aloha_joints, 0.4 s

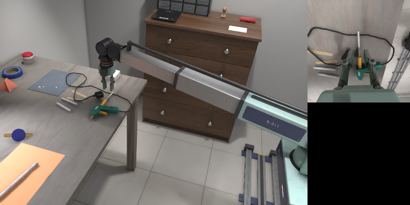R joints 12 95 256 262 -2 -95 -102, 1001 -218 75, 0 -4 -100, -100 1 0, 28. Torso joints 478. Base. Camera 461 879 855, 21 -79 -58, -95 -30 6
[0.216, 1.657, 0.256, 0.262, -0.040, -1.652, -1.780, 0.29, 0.478, 0.000, 0.000, 0.000]

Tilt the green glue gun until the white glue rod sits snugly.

[0.035, 1.607, 0.245, 0.251, -0.598, -1.591, -1.612, 0.29, 0.478, 0.000, 0.000, 0.000]
